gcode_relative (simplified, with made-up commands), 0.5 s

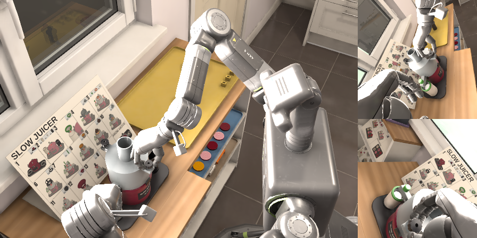R 433 9 1022, 0 0 -100, 98 20 0, 18, tips 14 30 124, 24 63 125, 6 63 125, -10 42 56, -22 42 51. L 460 261 1153, 0 -1 -100, -20 98 -1, 32, tips 15 -23 124, 24 -70 125, 6 -70 125, -10 -40 66, -22 -39 59. Base. Camera 261 667 1957, 8 -67 -74, -99 -13 0

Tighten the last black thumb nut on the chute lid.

T1 G91 G1 X0.4 Y0.1 Z-0.1 A0.3 B-0.1 C-57.4 S3.2
T1 M100 (index) 0.0 1.5 -0.2
T2 G91 G1 X0.0 Y0.5 Z-0.1 A0.0 B0.0 C0.0 S32.0
